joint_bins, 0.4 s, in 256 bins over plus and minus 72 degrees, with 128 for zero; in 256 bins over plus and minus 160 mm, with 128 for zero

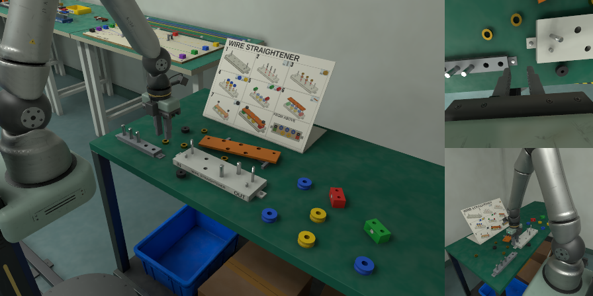R joints 5 17 -11 137 7 27 -22, 369 -89 89, 0 0 -100, 1 -100 0, 28. Torso joints 482. Base. Camera -240 -802 627, 66 53 -54, 63 -78 1

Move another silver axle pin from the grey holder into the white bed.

105 125 132 133 126 125 157 64 128 128 128 128
